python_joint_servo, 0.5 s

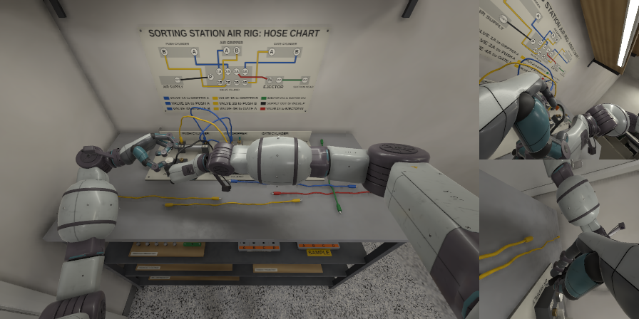R joints 76 24 -93 101 55 -21 -40, 610 234 93, 61 39 -69, -42 90 13, 0, tips 18 47 153, 35 69 156, 8 60 152. L joints 23 21 13 93 104 -87 5, 595 238 207, -33 -92 -20, -90 37 -21, 36, tips 22 -20 140, 23 -98 141, 8 -54 93. Torso joints 563. Base. Head 0 45. Camera 117 -1 666, 71 0 -71, 0 -100 0
right.servo_j([1.324, 0.417, -1.630, 1.767, 0.964, -0.368, -0.700])
right.gripper.move(0.000)
right.move_thumb(0.018, 0.047, 0.153)
right.move_index(0.035, 0.069, 0.156)
right.move_middle(0.008, 0.060, 0.152)
left.servo_j([0.405, 0.367, 0.223, 1.618, 1.817, -1.510, 0.088])
left.gripper.move(0.036)
left.move_thumb(0.022, -0.020, 0.140)
left.move_index(0.023, -0.098, 0.141)
left.move_middle(0.008, -0.054, 0.093)
torso.move(0.563)
base.move(0.000, 0.000, 0.000)
head.move(-0.001, 0.785)

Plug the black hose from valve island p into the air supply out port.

right.servo_j([1.178, 0.392, -1.444, 1.793, 0.735, -0.553, -0.459])
right.move_thumb(0.023, 0.063, 0.148)
right.move_index(0.031, 0.056, 0.152)
right.move_middle(0.008, 0.057, 0.151)
left.servo_j([0.413, 0.476, 0.274, 1.562, 1.826, -1.570, 0.038])
left.gripper.move(0.035)
left.move_thumb(0.023, -0.019, 0.140)
left.move_index(0.023, -0.097, 0.141)
